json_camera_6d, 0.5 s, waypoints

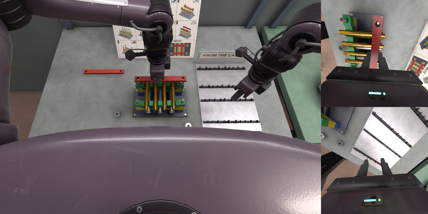R 295 -49 560, 0 37 93, 76 -60 24, 36. L -12 -118 609, 0 38 93, -1 -93 38, 21. Base. Head 0 68. Camera 671, 0 -37 -93
{"right": {"position": [0.295, -0.049, 0.560], "rotation": [-0.648, -0.708, 0.283, 0.762, -0.602, 0.239], "gripper": 0.036}, "left": {"position": [-0.012, -0.118, 0.609], "rotation": [-1.000, 0.007, 0.000, -0.007, -0.927, 0.376], "gripper": 0.021}, "base": [0.000, 0.000, 0.000], "head": [-0.001, 1.185]}

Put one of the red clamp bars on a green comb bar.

{"right": {"position": [0.295, -0.049, 0.560], "rotation": [-0.647, -0.708, 0.282, 0.763, -0.602, 0.238], "gripper": 0.036}, "left": {"position": [-0.013, -0.115, 0.619], "rotation": [-1.000, 0.007, -0.001, -0.007, -0.929, 0.369], "gripper": 0.000}, "base": [0.000, 0.000, 0.000], "head": [-0.001, 1.185]}
